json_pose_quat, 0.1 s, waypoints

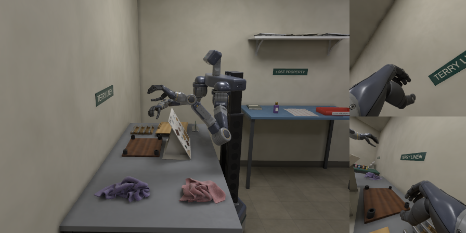R 455 -288 964, 25 67 -70, 72 35 60, 34, tips 15 22 124, 21 71 125, 4 72 125, -12 72 122, -28 74 109. L 579 318 1246, 92 -8 -38, -37 4 -93, 34, tips 15 -22 124, 21 -71 126, 4 -71 125, -12 -72 122, -27 -74 109. Base. Camera 821 1857 1508, -24 -94 -24, -97 24 0
{"right": {"position": [0.455, -0.288, 0.964], "rotation": [0.046, -0.419, -0.820, -0.387], "gripper": 0.034, "thumb": [0.015, 0.022, 0.124], "index": [0.021, 0.071, 0.125], "middle": [0.004, 0.072, 0.125], "ring": [-0.012, 0.072, 0.122], "little": [-0.028, 0.074, 0.109]}, "left": {"position": [0.579, 0.318, 1.246], "rotation": [0.378, -0.560, 0.612, -0.411], "gripper": 0.034, "thumb": [0.015, -0.022, 0.124], "index": [0.021, -0.071, 0.126], "middle": [0.004, -0.071, 0.125], "ring": [-0.012, -0.072, 0.122], "little": [-0.027, -0.074, 0.109]}, "base": [0.000, 0.000, 0.000]}

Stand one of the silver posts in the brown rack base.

{"right": {"position": [0.493, -0.339, 0.954], "rotation": [0.010, -0.545, -0.768, -0.335], "little": [-0.027, 0.074, 0.109]}, "left": {"position": [0.580, 0.318, 1.245], "thumb": [0.015, -0.022, 0.125], "middle": [0.004, -0.072, 0.125]}, "base": [-0.001, 0.000, 0.000]}
